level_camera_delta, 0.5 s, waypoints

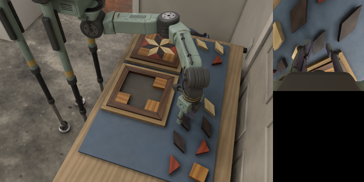R 198 826 499, 0 100 0, -79 0 -61, 47. Base. Camera 878, 0 79 61, 100 0 0

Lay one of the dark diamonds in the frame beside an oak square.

R500507500500500500488 B500500500
